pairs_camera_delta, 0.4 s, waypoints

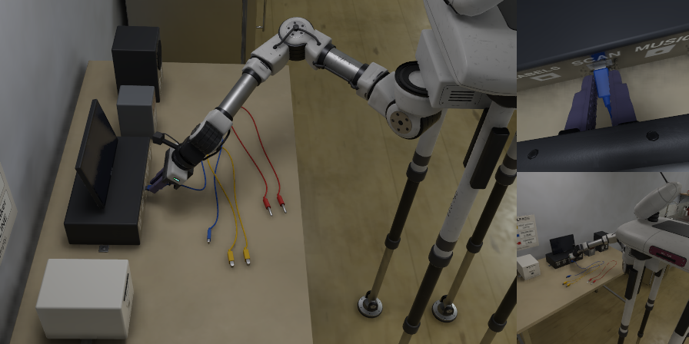R -275 35 1690, -65 53 54, -1 -72 70, 15. Base. Camera 1304, 4 -70 -72

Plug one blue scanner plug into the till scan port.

position x=-13 y=-1 z=-1 rotation rx=-0.3 ry=-0.5 rz=+0.6 grip=-15 | base forward=+0 left=+0 turn_left=+0.0
